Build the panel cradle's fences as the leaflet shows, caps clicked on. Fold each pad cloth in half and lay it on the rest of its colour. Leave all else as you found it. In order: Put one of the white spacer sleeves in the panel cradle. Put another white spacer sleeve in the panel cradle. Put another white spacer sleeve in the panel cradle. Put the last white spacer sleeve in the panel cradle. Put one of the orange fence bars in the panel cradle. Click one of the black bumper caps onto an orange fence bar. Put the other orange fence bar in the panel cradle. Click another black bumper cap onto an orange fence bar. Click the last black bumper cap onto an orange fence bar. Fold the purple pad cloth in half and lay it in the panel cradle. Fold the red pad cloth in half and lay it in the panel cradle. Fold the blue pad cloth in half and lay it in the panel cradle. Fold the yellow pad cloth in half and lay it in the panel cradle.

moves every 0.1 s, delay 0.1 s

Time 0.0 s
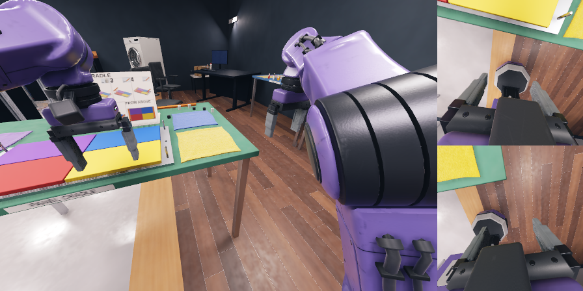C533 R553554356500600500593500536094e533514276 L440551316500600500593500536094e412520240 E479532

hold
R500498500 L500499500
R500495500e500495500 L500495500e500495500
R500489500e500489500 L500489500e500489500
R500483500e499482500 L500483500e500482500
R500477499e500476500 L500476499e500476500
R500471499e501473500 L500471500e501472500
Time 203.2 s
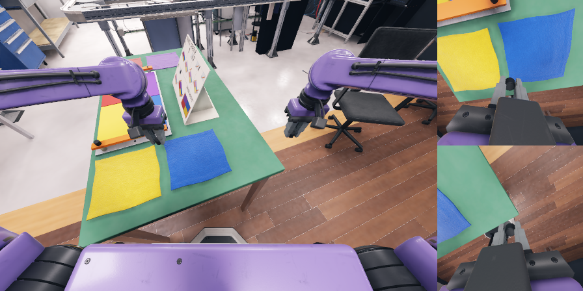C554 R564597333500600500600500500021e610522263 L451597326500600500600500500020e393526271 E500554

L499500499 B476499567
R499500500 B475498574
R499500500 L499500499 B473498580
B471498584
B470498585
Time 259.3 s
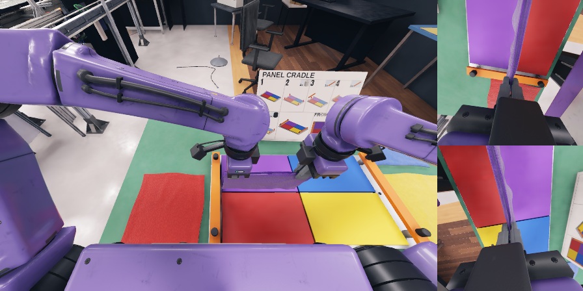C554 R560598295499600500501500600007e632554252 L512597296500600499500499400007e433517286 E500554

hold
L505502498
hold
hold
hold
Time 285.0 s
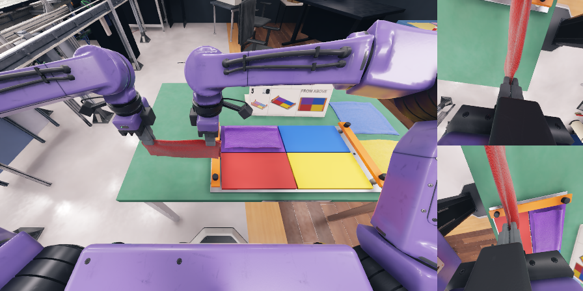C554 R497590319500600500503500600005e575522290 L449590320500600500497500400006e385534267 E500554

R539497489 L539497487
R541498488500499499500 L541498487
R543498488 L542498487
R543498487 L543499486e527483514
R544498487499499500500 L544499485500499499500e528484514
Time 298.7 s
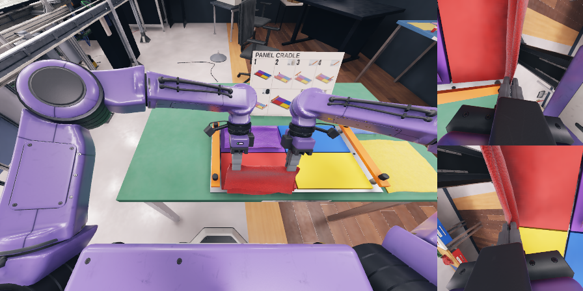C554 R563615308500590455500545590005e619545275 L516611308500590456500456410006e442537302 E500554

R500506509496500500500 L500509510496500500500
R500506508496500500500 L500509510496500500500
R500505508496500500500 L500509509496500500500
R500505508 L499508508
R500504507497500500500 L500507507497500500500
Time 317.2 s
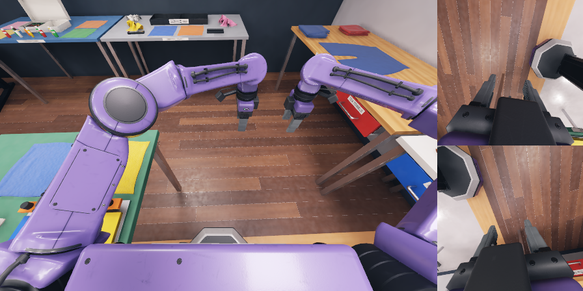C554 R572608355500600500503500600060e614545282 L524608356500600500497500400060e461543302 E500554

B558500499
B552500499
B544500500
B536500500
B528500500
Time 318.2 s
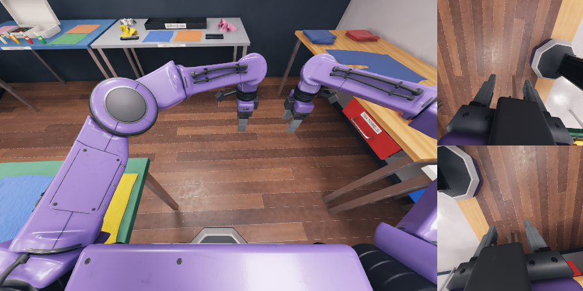C555 R572608355500600499503501600060e614545282 L524608356500600500497500400060e461543301 E500554

B503500522
R498501502500499500500 L498501502 B504500529
B505500536
B507500542
B507500548
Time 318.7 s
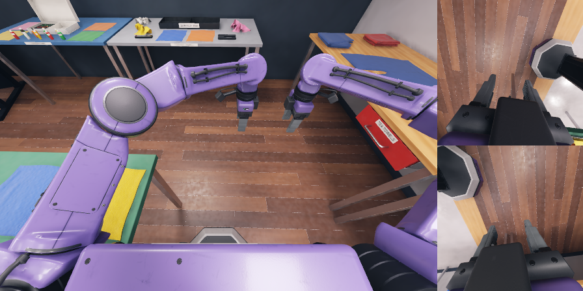C554 R572608355500600500503500600060e613545284 L524608356500600500497500400060e459543301 E500554

R499500501 B508500554
B509500560
L499500500 B510500565
R498500500 L498500500 B510500571
B511501575
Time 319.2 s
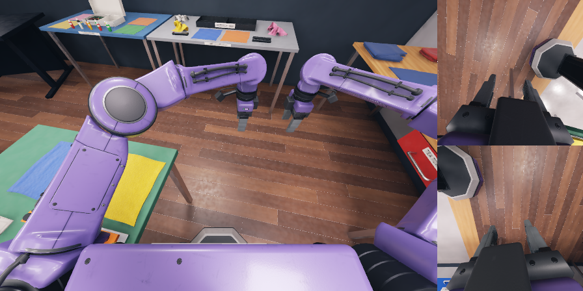C554 R571608355500600500502500600060e613545283 L524608356500600500497500400060e460543302 E500554

B512501579
B513501582
B513501585
B513501588
R499499500 B513501590
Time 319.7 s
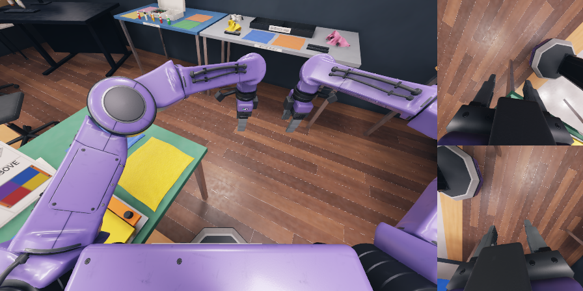C554 R571608355500600500502500600060e611545287 L524608356500600500497500400060e457543301 E500554

L499499500500499500500 B513501591
B514501591
B514501591
B514501591
B513501590
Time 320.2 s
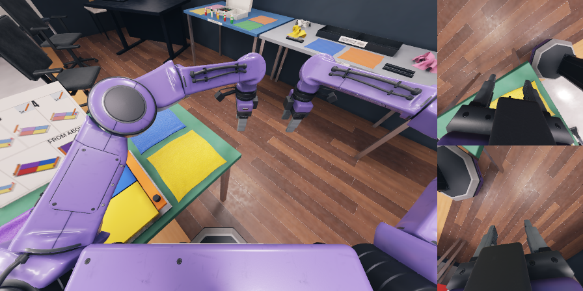C554 R571608355500600500502500600060e613545283 L523608356500600500498500400060e460543302 E500554

B513501589
B513501586
L500500499 B512501583
B512501579
B511501576
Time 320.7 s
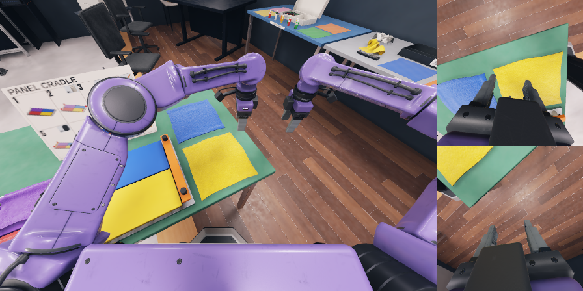C554 R571608355500600500502500600060e613545283 L524608356500600500498500400060e460543302 E500554

B511501571
B510501566
B509501560
R501500499 B508501555
L501499499 B507501549
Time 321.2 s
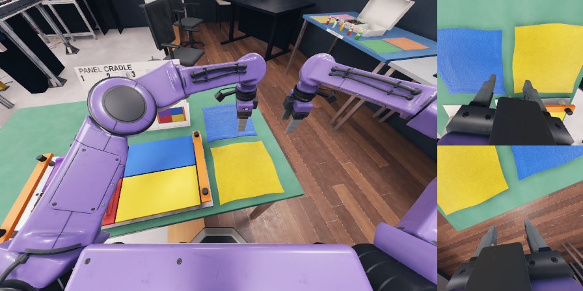C554 R571608355500600500502500600060e613545283 L524608356500600500498500400060e460543302 E500554

B507501543
B506501536
R501500500 B505501529
L501500500 B503500522
R501499499 B502500515
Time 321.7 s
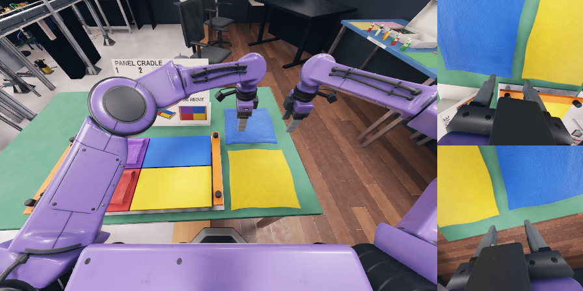C554 R571608355500600500502500600060e614545283 L524608356500600500498500400060e461543301 E500554

R502499498 L502500499500501500500 B501500508
hold
hold
hold
hold
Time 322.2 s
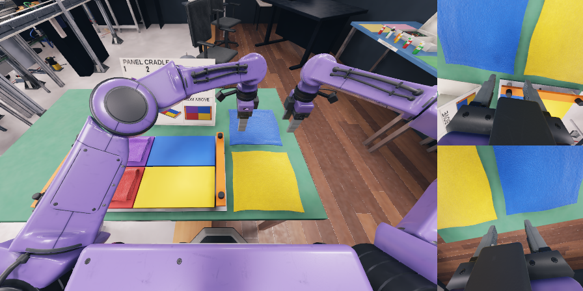C554 R572608355500600500502500600060e614545282 L524608356500600500497500400060e461543302 E500554

hold
B505500500
B518500500
B535500500
B547500499
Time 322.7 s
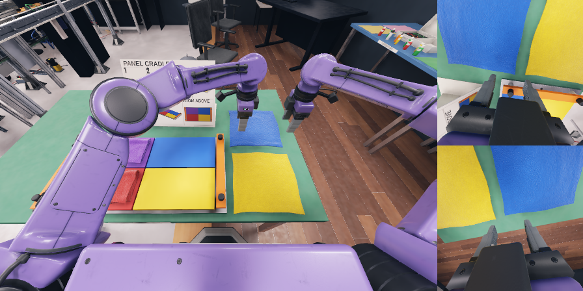C554 R572607355500600501502499600060e614546283 L524607357500600501497501400060e461543302 E500554

B552500498
B548500498
B536500498
B518500499
hold
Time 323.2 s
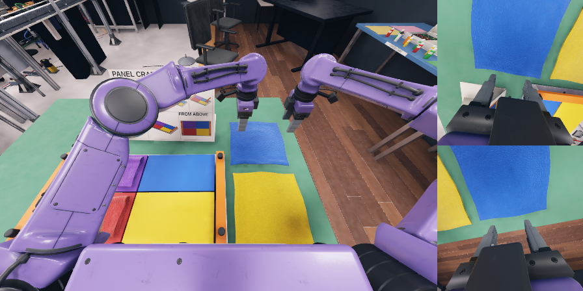C555 R572608354500600499502501600060e614545281 L524608356500600499497499400060e461543300 E500554

hold
hold
hold
hold
hold
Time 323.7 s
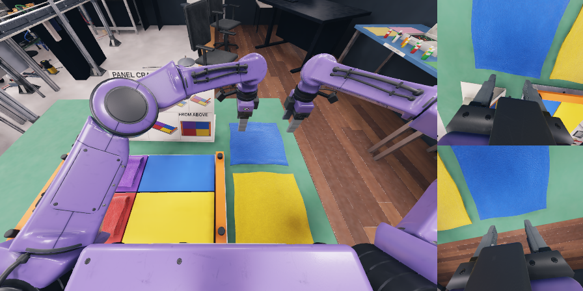C554 R572608355500600500502500600060e614545282 L524608356500600500497500400060e461543302 E500554

hold
hold
hold
hold
R499505500 L499505500
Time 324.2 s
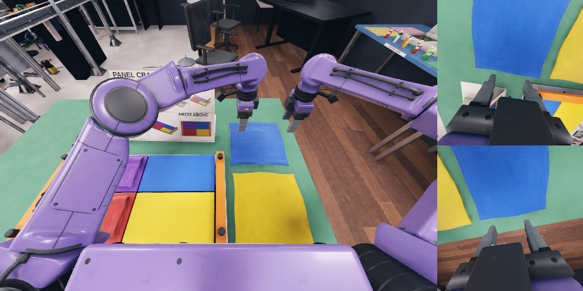C554 R572608355500600500502500600060e614545282 L524608356500600500497500400060e461543302 E500554

R499510500 L499510499
R498518500 L497518499
R497526501 L497526499
R496535501 L496534500
R496541500 L496541500500499500500
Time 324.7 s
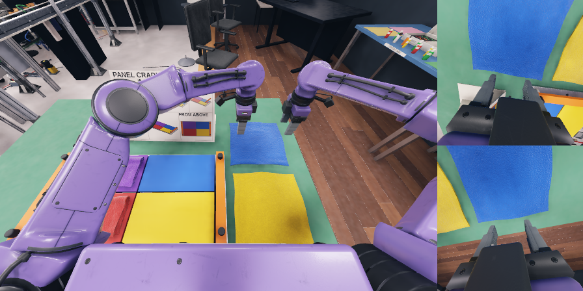C554 R571613355500600500502500600060e614547283 L524613356500600500497500400060e460544302 E500554

R496545500 L497545500
R497546500e500518508 L498547499
R498543500e500519508 L499543499
R499538500 L499538499
R500530499 L499530500
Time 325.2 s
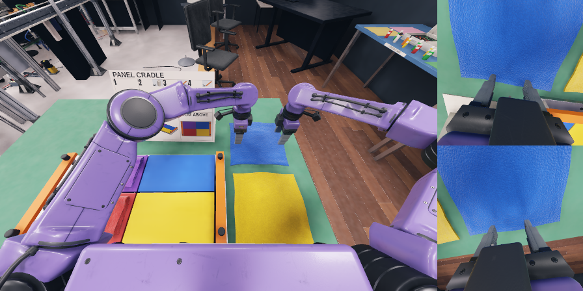C554 R570630355500600500502500600060e613552286 L523630356500600500498500400060e460550305 E500554

R500522499 L500522499
R500514499 L500514500
hold
hold
hold
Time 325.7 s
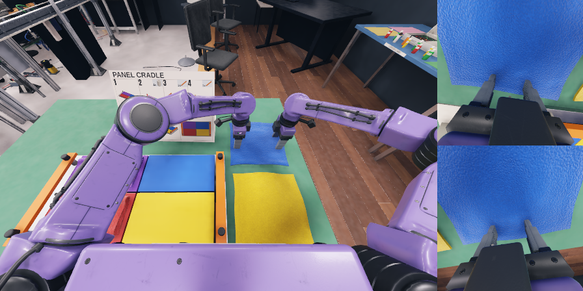C554 R570638355500600500502500600060e613556288 L523638356500600500498500400060e461554306 E500554

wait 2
R500501500 L500501499
R500502500 L500502499
R500504500 L500504500
R500504500 L500504500
R500505500 L500505500
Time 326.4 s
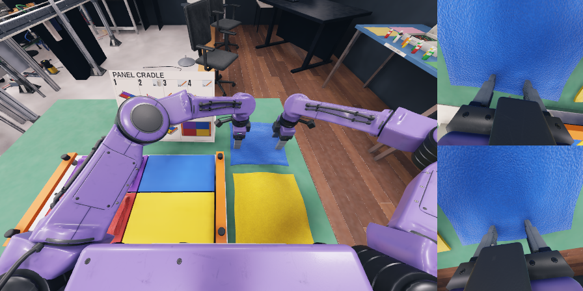C554 R570638355500600500502500600060e613556288 L523638356501600500498500400060e461555306 E500554

hold
hold
hold
hold
R500504500499500500492 L500503500500500501491
hold
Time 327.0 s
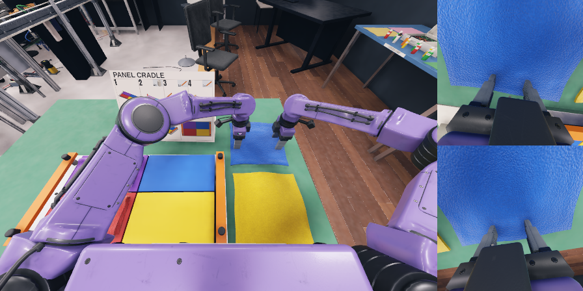C554 R570638355500600500502500600058e613556289 L523638356501600500498500400060e462555306 E500554

hold
L500503500499500500503
hold
R500504500500500500495 L500504500499500500493
hold
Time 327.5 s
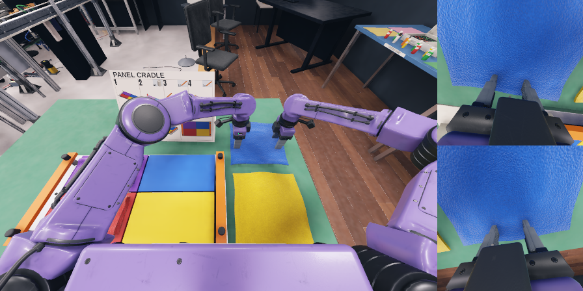C554 R570638355500600500502500600049e613556289 L523638356500600500498500400053e462555306 E500554

hold
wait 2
R500501501 L500501501
L500501501500500500503
hold
hold
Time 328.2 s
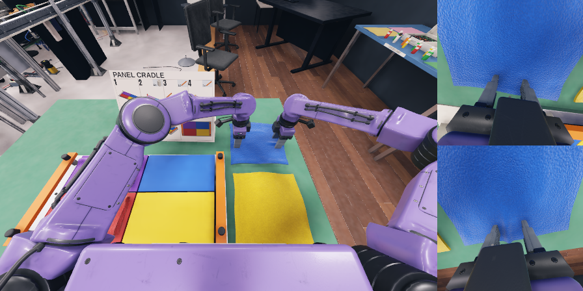C554 R570638355500600500502500600049e613556289 L523638356500600500498500400050e462555306 E500554

hold
R500501501500500500496 L500501501500500500493
R500502501 L500502500
R500503501 L500503500
L500503500
R500503500500500500495 L500503500500500500496
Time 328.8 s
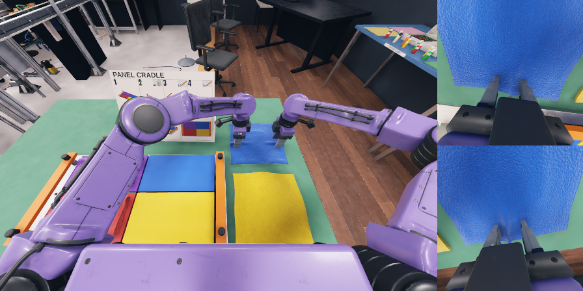C554 R570638355501600500502500600045e613556289 L523638356500600500498500400044e462555306 E500554

hold
R500504500500500500495 L500503501499500500494
hold
R500503500500500500494 L500504501499500500495
hold
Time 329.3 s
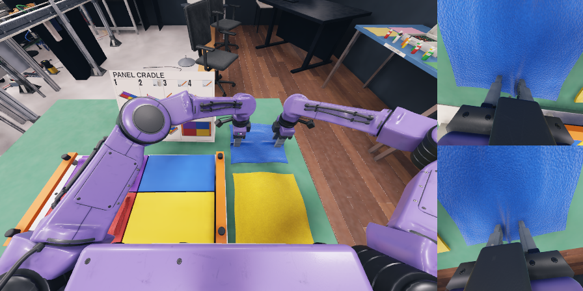C554 R570638355501600500502499600036e613556289 L523638356500600500498500400035e462555306 E500554

R501504500500500500495 L500503500500500500495
hold
R501504501500500500494 L500503500500500500494
L500504500
R501503501499500500495 L500504501500500500495
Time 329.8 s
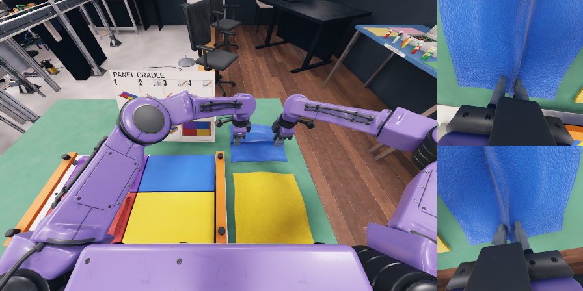C554 R570638355501600501502499600022e613556289 L523638356500600500498500400022e462555306 E500554

hold
R501504501499500500494 L500503501500500500494
hold
R501504500500500500496 L499504502500500500495
hold
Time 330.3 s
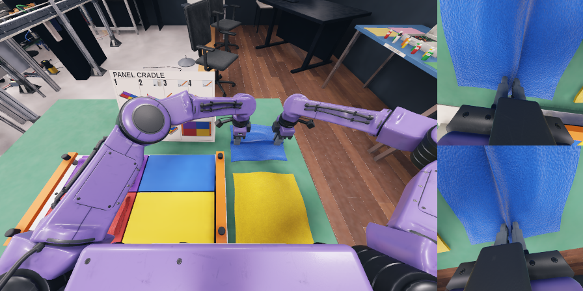C554 R570638356500600500502500600013e613556289 L523638356500600500498500400013e462555306 E500554

R501504500500500500497 L499503502500500500497
hold
L499504502
hold
hold
hold
L499503502
hold
hold
L499504502
hold
hold
L499503502
hold
hold
L499504502
hold
hold
L499503502
hold
hold
L499504502
hold
hold
hold
L499503502
hold
hold
L499504502
hold
hold
hold
L499503502
hold
hold
L499504502
hold
hold
hold
L499503502
hold
hold
L499504502
hold
hold
L499503502
hold
hold
L499504502
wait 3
L499503502
hold
hold
L499504502
hold
hold
R501501501 L499500502
R501496501 L499495502
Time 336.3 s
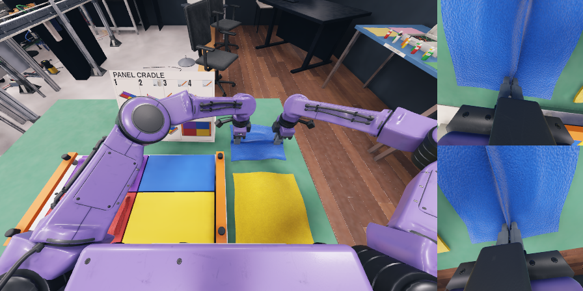C554 R570638356500600501502499600008e613556289 L523638356501600500498500400006e462555306 E500554

R501488501 L499487503
R501480500 L499480503500500501490
R500471500 L499471502
R500466499499500500500 L499465500
R501462499 L499462500
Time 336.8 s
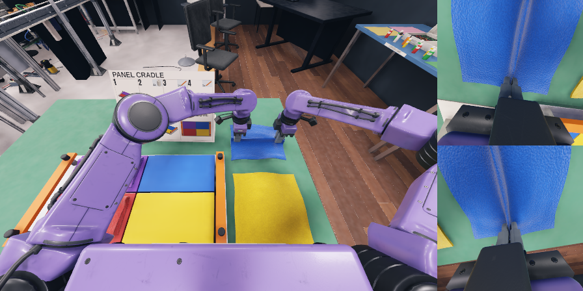C554 R570634355500600500502500600007e613554287 L523633356500600500498500400004e462552305 E500554

R501461500e501488494 L499461500499500500500
R500462500 L499462500
R500462500 L499462500
R500462499 L498462500
R499462498 L497462499500500501500
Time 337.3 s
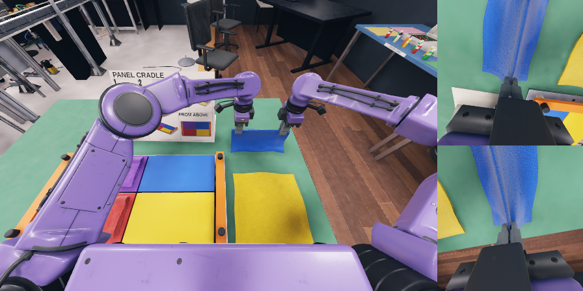C554 R570619355500600500502500600007e613549285 L523619356500600500498500400004e461545303 E500554

R496460497 L495460497
R492459495 L491459494e490481493
R488458492 L487458491e484478493
R485459489 L484459488
R482462487 L482463486
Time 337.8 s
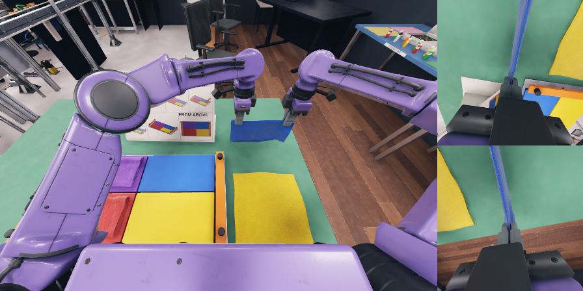C554 R569606354500600500502500600007e612542282 L521605355500600500498500400004e458538300 E500554

R481467485 L480468485
R480476485e495488496 L479476485
R479484484499500500500e496491497 L478484485
R478490484e495493499 L478490484499499500500
R477494483498500500500e494493500 L477494483498499500500
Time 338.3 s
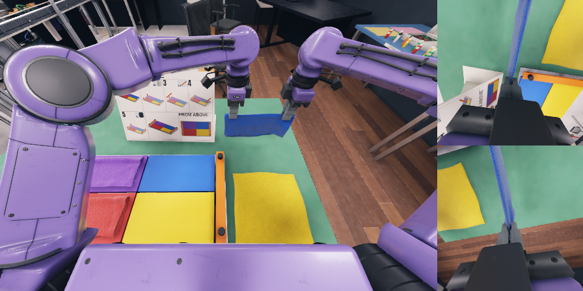C554 R561592349500600500502500600007e610536281 L513592350500600500498500400004e449529296 E500554

R475496482 L475496481
R473497481498500500500 L473497480
R471498479 L471497478498500501500
R470498478498499500500 L470497477
R469498477 L468497476498500501500
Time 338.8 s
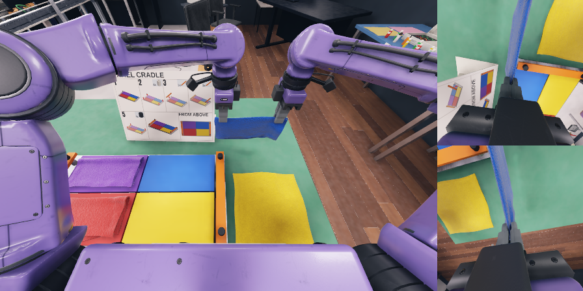C554 R552590342500600498502502600007e607533280 L504590343500600498499498400004e438523292 E500554

R468499476498499500500 L468498476498499501500
R466499476e488491503 L467498475498499500500e464493486
R465499475498500500500e487491504 L466498475498499500500
R464499475498500500500 L465498474498500500500
R464499474 L464498474498500501500
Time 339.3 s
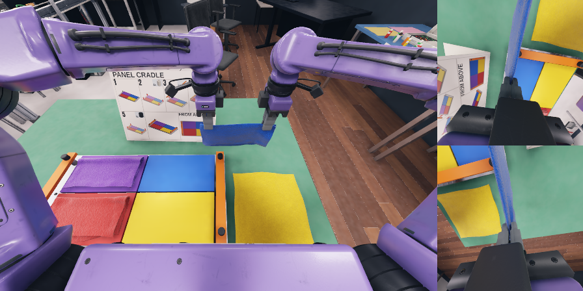C554 R539589333500600496501504600007e603529281 L492589334500600496500496400004e425520287 E500554

R464499474498499500500 L464498473498500501500
R464500473498499500500 L464498473497499501500
R464500474 L465499474
R464500474498499500500 L465499474
R465500475e480492505 L465500474498500500500
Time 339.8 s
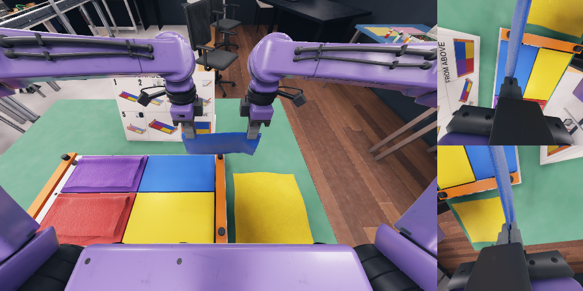C554 R526588324501600494501506600007e596525282 L478588324500600494500494400004e411518279 E500554

R465500475498500500500 L466499474498500500500
R466500475498500501500 L467499475
R467501476 L468499476498500501500e469511478
R468502476498499501500 L469501477498499501500e468517482
R469504477498500500500 L469503477497500501500e466524485
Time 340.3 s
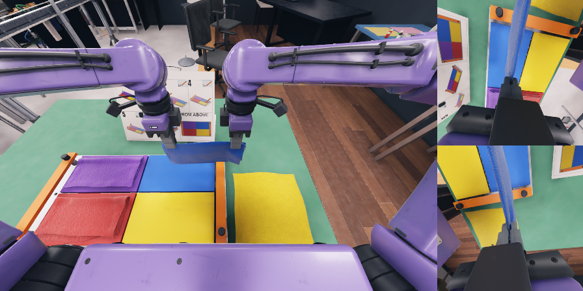C554 R513588314500600492500508600007e588521283 L465588314500600492500492400004e398521269 E500554

R469507477498500500500 L469506478e465529487
R469509477498500500500 L469508478e465533487
R469512477 L470511478498500500500e465536486
R470514478498500501500 L470514478e467539485
R470517478 L471516478e470539483
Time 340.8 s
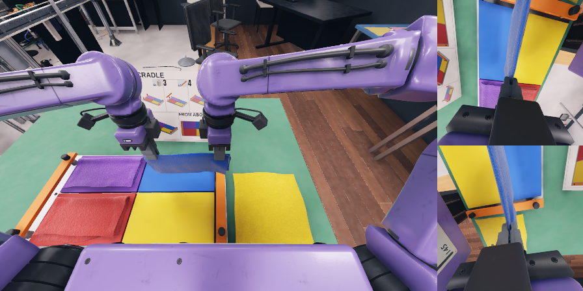C554 R501591306501600490500510600007e579519285 L454590305500600490500490400004e385532263 E500554

R471518478498500501500 L471517479498500501500e473541483
R473517480498500500500 L474516480e477540484
R477515482 L477514483
R481512486 L482511486
R486509489 L487509490
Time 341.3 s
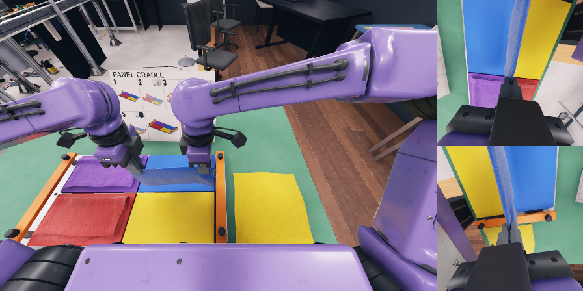C554 R491596298500599489500511599007e569519287 L444595298500599489500489401004e374547257 E500554

R492506493 L492506493
R496503497 L496503497
L499501499499500500500
L500500500
hold
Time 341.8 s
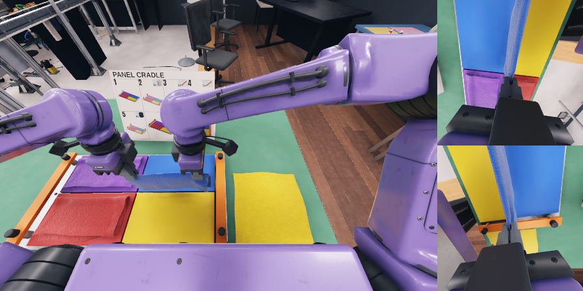C554 R487599295501599488500512599007e565519288 L439598295500599488500488401004e371553253 E500554

R500500500499500500500
hold
hold
hold
R501501500499499500500 L500501501499500500500
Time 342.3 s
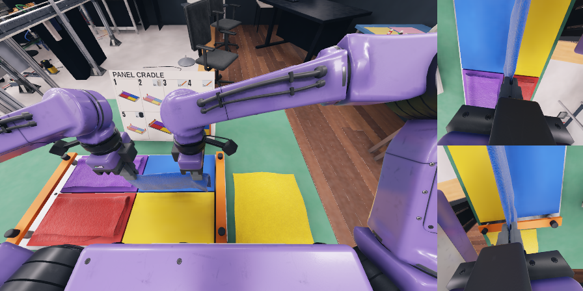C554 R486599295500599488500512599007e565519288 L439598295500599488500488401004e371553254 E500554

R501503502498499500500 L500503502498499500500
R501506504497499500500 L500505504496499500500
R500509506496500500500 L500508506495500500500
R500511508494500500500 L499510508494500500500
R500513509493500500500 L499511510494500500500
